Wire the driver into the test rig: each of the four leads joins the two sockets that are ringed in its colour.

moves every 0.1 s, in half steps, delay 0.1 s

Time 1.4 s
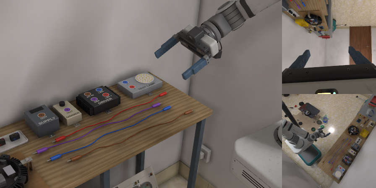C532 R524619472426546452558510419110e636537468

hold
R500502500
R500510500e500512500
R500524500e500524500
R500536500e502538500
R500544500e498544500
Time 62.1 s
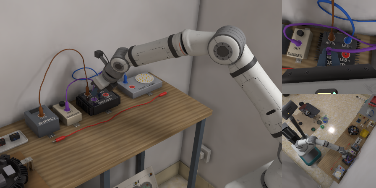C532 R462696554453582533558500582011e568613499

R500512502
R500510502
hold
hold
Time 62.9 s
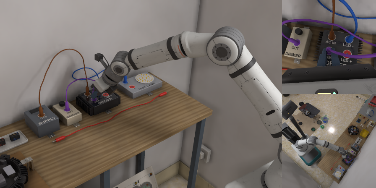C532 R462700554452581533558500582011e567614499

R500536502
R500534502
R500526502
R500516502
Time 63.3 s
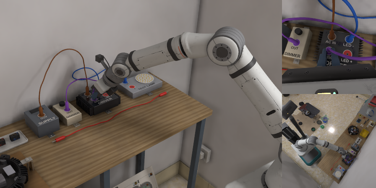C532 R462700554451581534558500582011e567614500

R502506502
R502498502
R502496502
hold
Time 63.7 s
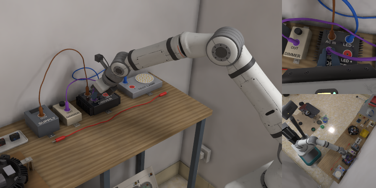C532 R462700554453582533558500582011e568614499

hold
R502500502500500500519
R502502502
hold
hold
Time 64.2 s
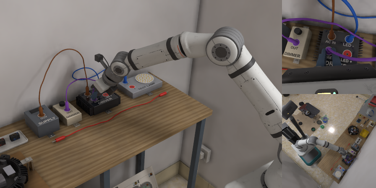C532 R462700555453582533558500582018e567614500

R502496498
R503492497
R512480491
R523462485
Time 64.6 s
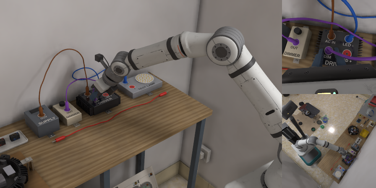C532 R463699554453582533558500582030e568614500

R539436475505498495500
R557418473511492487500
R572426484522480472500
R582444502533468458500
